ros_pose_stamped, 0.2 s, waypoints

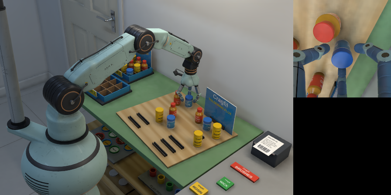R 608 -263 62, 0 -1 -100, 74 -67 1, 54, tips 0 -35 146, 30 17 147, -30 17 147. Base. Camera -823 -794 1064, 73 40 -55, 48 -88 0
pose: {position: {x: 0.6078, y: -0.2627, z: 0.0623}, orientation: {x: 0.914, y: 0.407, z: 0.001, w: 0.003}}
gripper: {position: 0.0538}
thumb: {thumb_x: 0.0000, thumb_y: -0.0349, thumb_z: 0.1464}
index: {index_x: 0.0302, index_y: 0.0173, index_z: 0.1468}
middle: {middle_x: -0.0305, middle_y: 0.0174, middle_z: 0.1470}
base: {forward: 0.0000, left: 0.0000, turn_left: 0.000}

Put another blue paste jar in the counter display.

pose: {position: {x: 0.6077, y: -0.2628, z: 0.0624}, orientation: {x: 0.915, y: 0.402, z: 0.001, w: 0.005}}
gripper: {position: 0.0213}
thumb: {thumb_x: 0.0000, thumb_y: -0.0239, thumb_z: 0.1464}
index: {index_x: 0.0192, index_y: 0.0114, index_z: 0.1451}
middle: {middle_x: -0.0198, middle_y: 0.0117, middle_z: 0.1453}
base: {forward: 0.0003, left: -0.0003, turn_left: 0.000}
